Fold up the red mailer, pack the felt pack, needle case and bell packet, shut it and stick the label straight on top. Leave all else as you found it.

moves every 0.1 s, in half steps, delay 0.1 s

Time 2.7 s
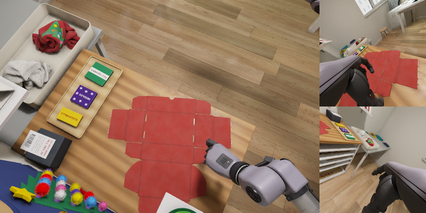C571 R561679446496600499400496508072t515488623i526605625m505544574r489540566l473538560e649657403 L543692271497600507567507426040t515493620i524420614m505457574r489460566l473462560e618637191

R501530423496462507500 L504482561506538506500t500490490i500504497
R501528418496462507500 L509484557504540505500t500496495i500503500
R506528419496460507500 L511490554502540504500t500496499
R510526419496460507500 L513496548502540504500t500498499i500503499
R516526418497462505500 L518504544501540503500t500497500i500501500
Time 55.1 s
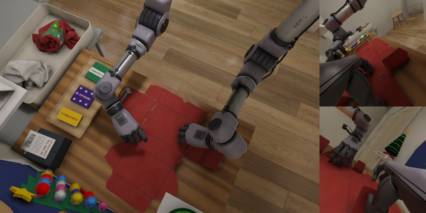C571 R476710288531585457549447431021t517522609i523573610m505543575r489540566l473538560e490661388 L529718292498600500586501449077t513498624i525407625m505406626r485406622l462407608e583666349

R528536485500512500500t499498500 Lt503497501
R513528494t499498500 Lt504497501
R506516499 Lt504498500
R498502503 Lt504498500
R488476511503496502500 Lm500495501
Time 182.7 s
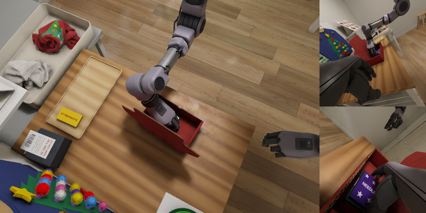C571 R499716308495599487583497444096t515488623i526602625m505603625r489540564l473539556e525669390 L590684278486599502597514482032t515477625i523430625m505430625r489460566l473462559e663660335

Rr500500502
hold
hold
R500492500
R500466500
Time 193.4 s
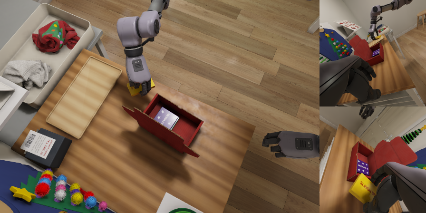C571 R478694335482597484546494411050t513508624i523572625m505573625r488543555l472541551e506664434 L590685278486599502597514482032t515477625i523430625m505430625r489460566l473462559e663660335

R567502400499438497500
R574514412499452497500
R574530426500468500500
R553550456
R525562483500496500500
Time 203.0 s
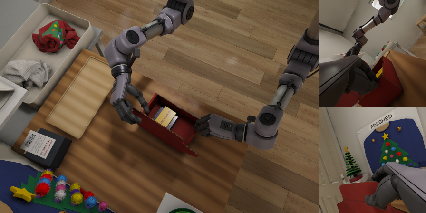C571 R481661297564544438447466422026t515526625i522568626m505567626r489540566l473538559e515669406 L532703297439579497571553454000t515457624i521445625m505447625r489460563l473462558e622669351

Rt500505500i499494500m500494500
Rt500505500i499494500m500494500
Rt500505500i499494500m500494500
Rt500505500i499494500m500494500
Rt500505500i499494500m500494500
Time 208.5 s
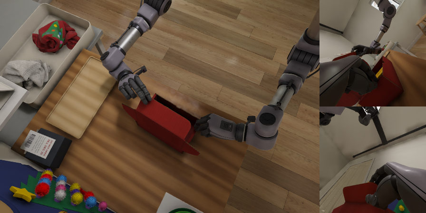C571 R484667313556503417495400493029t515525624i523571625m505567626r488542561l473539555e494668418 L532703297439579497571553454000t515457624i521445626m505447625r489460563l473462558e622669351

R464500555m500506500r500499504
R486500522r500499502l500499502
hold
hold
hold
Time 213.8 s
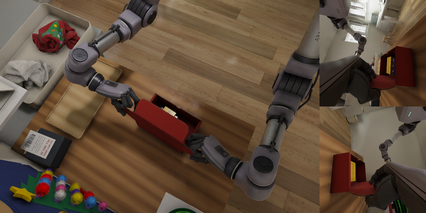C571 R467685308529569433595474515029t515525624i522568625m505570625r489540566l473537559e479658396 L522685273427568500525527407028t515476624i522434625m505433626r489460566l473462559e598658318

R496498507t500504500i500496500 L509500501t500496500i500505500
R499500506503500499500t500504500i500496500 L506500501503500499500t500496500i500505500
R500500507504500498500t500504500i500496500 L505500503503500499500t500496500i500505500
R503500507505500496500t500504500i500496500 L504500505506500499500t500496500i500505500
R503500507507500493500t500499500i500496500 L503500507509500496500t500496500i500505500
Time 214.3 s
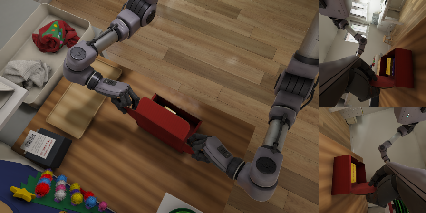C571 R467685310531569435595472515021t515531624i522562625m505570625r489540566l473537559e478658397 L523685273428569501525528407019t515470624i521441625m505431626r489460566l473462559e600658318

R506502506508500491500i500495500 L504500509512500496500t500501500i499505500
R508500505508502491500i500495500 L503500511512500496500t500499500i500503500m500501500
R514500508510504487500i500495500 L503500514515498498500t501489497i500504498m500506498r500500499l500500499
R515502509512506484500i500495500 L501500517518494497500t502480493i499507496m500510496r500500497l500500497
R516502508512506484500t501502500i500499500 L498502518521492497500t501488496i500503498m500506498
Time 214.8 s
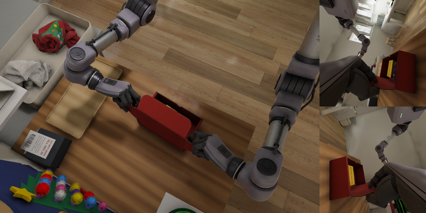C571 R469685312536571439592463511019t514529624i521555625m505570625r489540566l473537559e478658398 L524685276430571508526537411013t515468624i521448625m505431625r489460566l473462559e600658318

R517502506511508483500t502512497i500496498m500495499r500500499l500500499 L496502518521492497500t502490496i500503498m500507497r500500497
R521500504507518485500t503523493i499492496m500490497r500500497l500500497 L496502518517482499500t503488496i500505498m500508497r500500497l500500498
R522504506504530486500t503528489i499489495m500487496 L495502523513470501500t504485495i500506498m500509497l500500498
R525506506503536488500t504524490r500500497 L496504526512464503500t505482493m500508497r500500497l500500498
R524506503502536489500t505524490i499492497m500491497r500500497l500500498 L492504524511464505500t506479491i500506497m500507497r500499497l500499498
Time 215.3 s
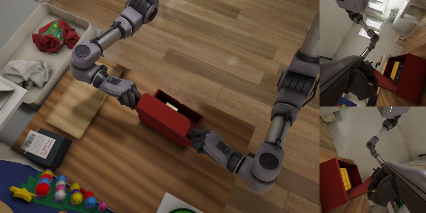C571 R473685313537570440587451496005t513536623i521548623m505564624r489540563l473537557e481662404 L524685280430571510539549422004t513463623i521452623m505436623r489460561l473462555e605661323

R525508501502536489500t506524490i499491496m500494498r500500497l500500498 L489504521510464506500t506479491i499507496l500499498
R528508501501536487500i499490496m500496499r500500497l500500498 L489506521510464506500t506479492i499511495m500507498r500499498l500499498
R527508498501536487500i499488495l500500498 L489506521511462505500t505481493i499513494r500499498l500499498
R526508495500536488500t507522491i499487494m500495498r500501497l500501498 L487504520511462505500i499515494
R528506494500536488500l500501498 L483504520511464505500t506481492m500504499r500499499l500499499
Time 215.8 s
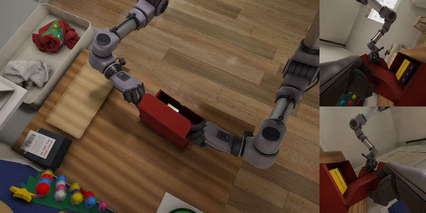C571 R478685314524568431576443469000t512540622i521549624m505560623r489541560l473537554e492668418 L522685285427569493559557443000t513460622i521449624m505440622r488458557l472461552e615667338

R529506492500534488500t509522491m500497499r500501497l500501498 L483506520510468504500
R522506490501522491500t507523491i499490496m500495498 L486504515507478504500t509478491m500502500
L490504508t508477491i499509496m500503499
R508504491498500496500i499491496m500496498r500501499l500501499
hold
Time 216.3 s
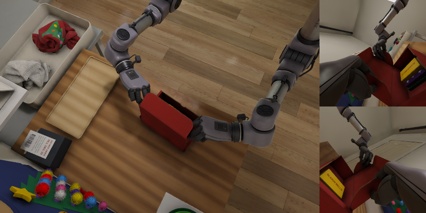C571 R481686313511568428564439452000t508539622i520546624m505557622r488542556l473538552e504670423 L520686287430568480570560462000t509462622i521452623m505443622r488457556l472460551e616670352

hold
R507502488499506497500 L491502506502502504500
R508502484498512496500 L492500505502498504500
R509502482498516496500 L494502506502496504500
R506502483498518496500 L491502506502496504500
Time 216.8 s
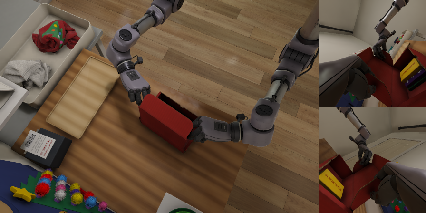C571 R481686312507568427560438449000t507539622i520546623m505557622r488543556l472539551e507671423 L520686287430568478571561463000t508463622i521452623m505444622r488457556l472460551e615670353

R505502480498518496500 L491500506502496504500
R505502480498518496500 L491500506502496504500
R505502480498518496500 L491500506501496503500t511476491
R506502483498516496500 L492500505501496503500
R506502487499508497500
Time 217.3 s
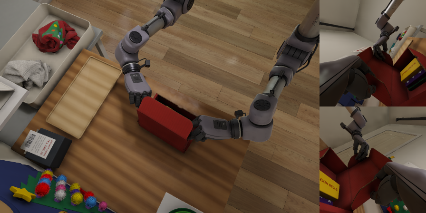C571 R480686308495567426550437440000t507539622i520546623m505558622r488543556l472539551e517671421 L520686287432568474573561468000t508462622i521452623m505444622r488457556l472460551e614670357

hold
Rt512523490l500501500
L492500505
Rt512525489i499491495m500495498 Lt512474488i499510495m500503498
Rt512527488i499490495m500494497 Lt512472487i499511494
R507502497497498498500t512527487i499489494 L492502505501504506500m500504498
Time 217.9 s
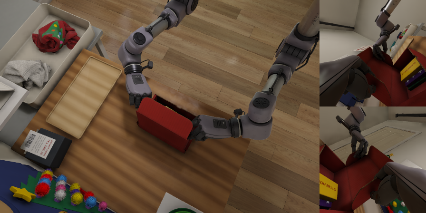C571 R480686307492567426547437438000t507539622i520546623m505558622r488543556l472540551e520670420 L520686287433568472574560470000t508462622i521452623m505444622r488457556l472460551e614670358

R511504502492498502500 L496506510496504507500t513472487
R514508508487498506500 L500510514489504510500
R518512513482498510500 L503516521484504514500
R518516516478498510500 L504520524481504516500
R518518516477498511500 L504524524481504516500
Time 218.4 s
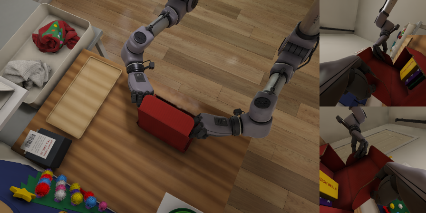C571 R481687309489561422549435442000t507540622i520546623m505557622r488543556l472540551e521671424 L521687289429563467571561465000t509461622i521451623m505444622r488457556l472460551e617670360

R517520515477496511500 L504526524481504516500
R518522513477496511500 L503526521479504515500
R517524515475496513500t514527488 L503530521479506515500
R516524512477496511500 L503530518479506515500
R514524511477496511500 L501532517481506516500
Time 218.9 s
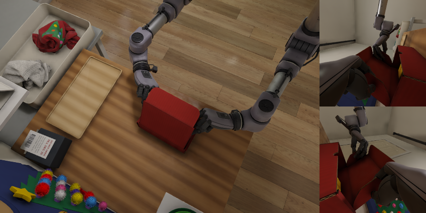C571 R484691313482542411558431456000t506540621i520546623m505557622r488543556l472540551e518670433 L523692293423546456563561452000t508461621i521451623m505444622r488457556l472460551e623669364

R513524510478496512500 L500532514482504514500t515474488i499513494m500504497
R512524507481498512500 L500528512483504513500
R510514504489498507500t516526487 L497518508490506508500
hold
Lt517474488
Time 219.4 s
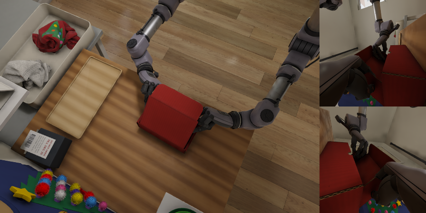C571 R485695316479525405565431467000t506540621i520546623m505557622r488543556l472540551e514670436 L525697295418529450556559442000t507460621i521451623m505444621r488457556l472460551e626669363

hold
R504502498500494500500t515523490i499490495m500496498 L494504501t514480493i499510496m500503499
R500504500504488505500t515518494i499493497m500499500 L498504499t505493498i500503498m500501499
R496504502507480511500t515515496i500495498m500501501 L502502497t500501500i500499500m500499500
R493504503509476515500t515512497i500496499m500502501 L505502496
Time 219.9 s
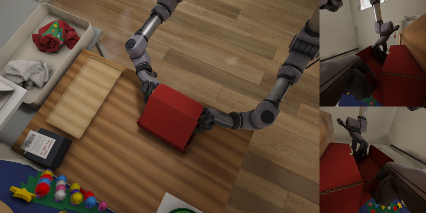C571 R485695317482525405568433470000t507540621i520547623m505558622r488543556l472540551e512670436 L525697295418529451556559442000t506461621i521450623m505443622r488457556l472460551e626669362

R493504503509476515500t514510497i500496498 L507500497t501501500i500499500m500499500
R496504502508484510500t513507498i500496498m500499499 L513500510500502500500t501500500i500499500m500499500
Rt512506498m500499499 L519498526t501503500i500497500m500497500
Rt509506498i500496498m500499499 L529498544t503508501i501490501m500491501r500501503l500501502
Rt506505499m500499499 L538496556503498499500t505514502i502483502m500486503r500502506l500502505
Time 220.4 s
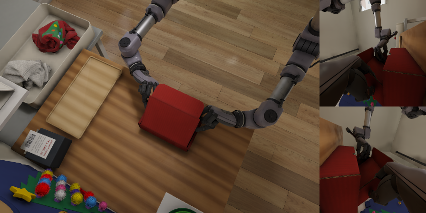C571 R484695317491529405577441475002t513539622i521550624m505561623r488543556l472540551e507670435 L528697298417529452555560442006t505465621i521448623m505440622r488457556l472460551e629668363

Ri499494498 L552488572517484496500t509518502i502482502m500484503r500503507l501502506
Rt504504499 L560474577531470491500i502483501m500485502r500501506l500501505
Ri499494498 L556458573541466488500t504511501i501487500m500487501r500500504l500500503
L539442550541470490500m500492501l500500502
Rt503504499i500495498m500499500 L517420522545488495500i500496500m500497500
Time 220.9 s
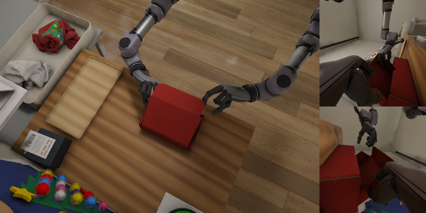C571 R484695317492529405577441475003t513538623i521550625m505562623r488543556l472540551e507670434 L542691315430547446569565468050t515485624i523423625m505418625r489460565l473462558e644659385

L496408502548508502500i500498500m500501500r500500501
Rt502504499 L480404495552518507500m500502500
L468412494554522508500m500503500
L442436483550518507500
Rt501505499m500498499 L418460466542514507500
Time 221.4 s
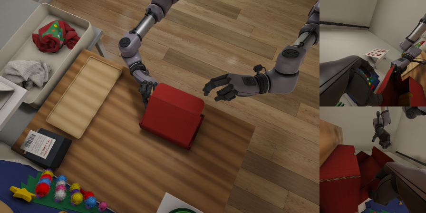C571 R484695317492529405577441475003t512538623i521550625m505562624r488543556l472540551e507670434 L539670317426564478567574493053t515487624i524420625m505419625r489460566l473462559e643658388

L400476457539514510500
L404486457537514509500
L431496474523508505500
R500502500 L458508493511502502500
Rt501504499i500494498m500497499 L481524505
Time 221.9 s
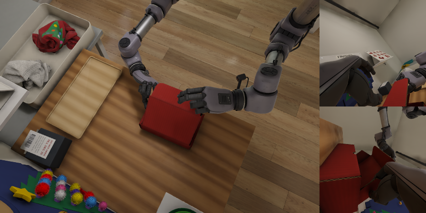C571 R484695317492529405577441475002t511539623i521550625m505562623r488543556l472540551e507670435 L517665310422562503562578508053t515487624i524420625m505420625r489460566l473462559e612670376

L491530504
L493524503
hold
hold
hold
